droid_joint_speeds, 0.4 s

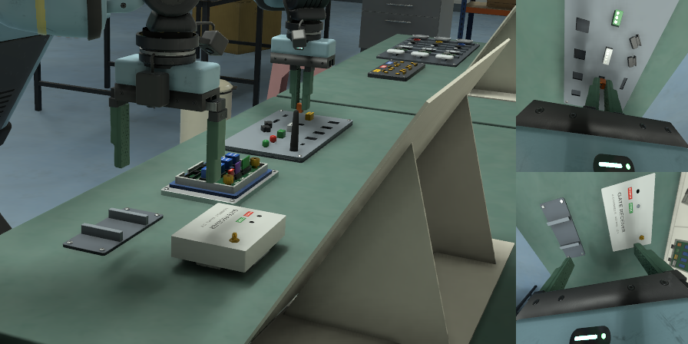R joints 133 39 -96 78 -83 92 -54, 610 -268 114, 1 0 -100, 100 5 1, 109. L joints 135 63 -106 101 -86 84 -49, 516 375 54, 1 1 -100, -100 -5 -1, 10. Torso joints 326. Base. Camera 1104 -1095 412, -39 87 -30, 90 43 5

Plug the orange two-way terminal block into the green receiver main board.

[0.00, 0.00, 0.00, 0.00, 0.00, 0.00, 0.00, 0.01, 0.12, -0.36, 0.06, 0.13, 0.15, 0.07, 0.47, 1.00, -0.001, 0.000, 0.000, 0.000]
